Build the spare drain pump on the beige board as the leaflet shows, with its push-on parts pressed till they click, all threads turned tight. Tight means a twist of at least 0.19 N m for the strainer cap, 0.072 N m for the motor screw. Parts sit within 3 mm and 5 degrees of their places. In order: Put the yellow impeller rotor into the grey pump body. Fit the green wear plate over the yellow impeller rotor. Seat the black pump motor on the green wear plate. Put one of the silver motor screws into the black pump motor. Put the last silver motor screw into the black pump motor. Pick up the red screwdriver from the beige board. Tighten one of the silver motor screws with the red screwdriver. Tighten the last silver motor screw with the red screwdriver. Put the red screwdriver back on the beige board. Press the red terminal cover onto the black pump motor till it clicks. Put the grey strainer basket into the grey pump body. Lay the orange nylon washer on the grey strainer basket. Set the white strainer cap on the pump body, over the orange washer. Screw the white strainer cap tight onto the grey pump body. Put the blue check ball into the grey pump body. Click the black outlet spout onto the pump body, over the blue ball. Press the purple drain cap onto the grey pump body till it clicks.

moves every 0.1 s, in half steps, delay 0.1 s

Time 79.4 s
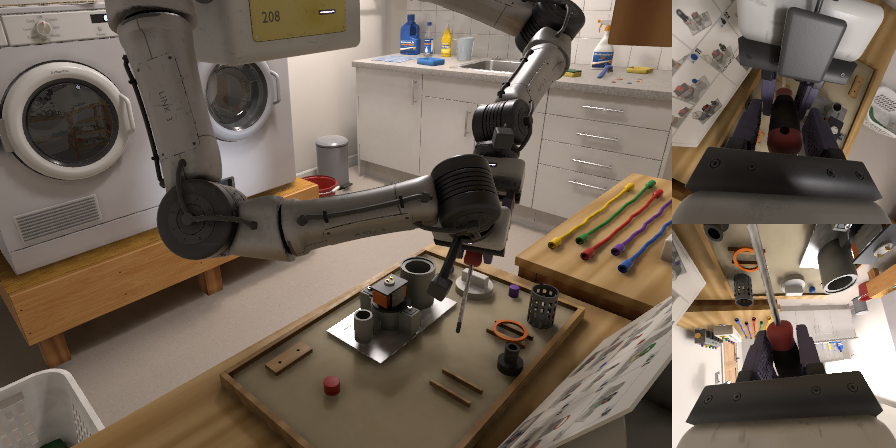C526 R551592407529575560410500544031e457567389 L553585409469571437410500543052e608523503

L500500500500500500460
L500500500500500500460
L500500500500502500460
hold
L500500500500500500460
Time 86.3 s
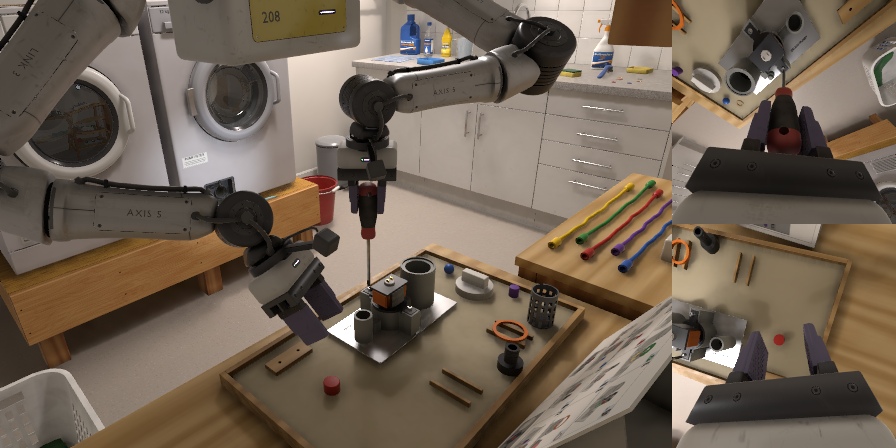C526 R494605380556580478464500407046e391544375 L512586435499600500400499494033e587534468

L500500500501392498500
L500500500501392498500
L500500500500400500500
L499508502500436500500
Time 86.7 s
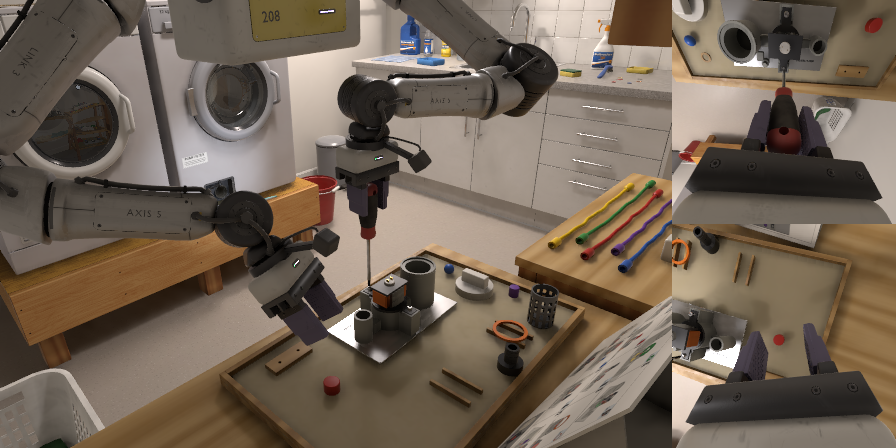C526 R494605380556580478464500407046e391544375 L512586435500600500427500432033e585542473

L500512500500482500500
L501510498498540499500
L501510498498584499500
L500510500498606499500
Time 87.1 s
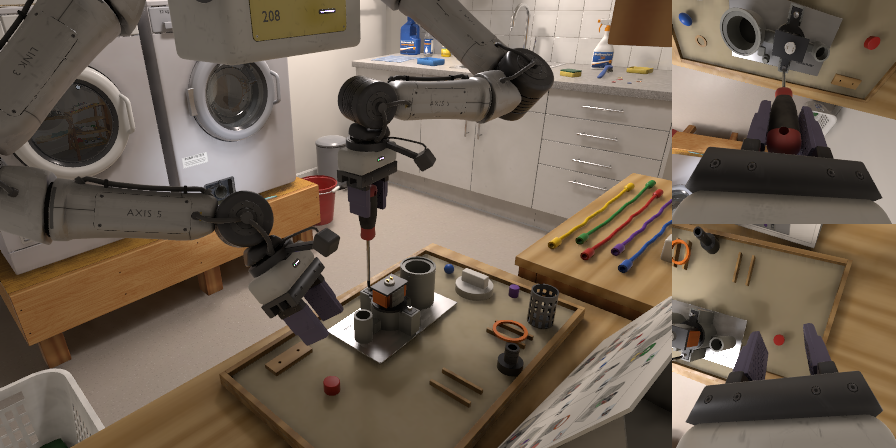C526 R494605380556580478464500407046e391544375 L512587436499600501420500439033e585542473

L500510500498610499500e514454467
L500510500497610501500
L500510500497610501500
L500510500497610501500
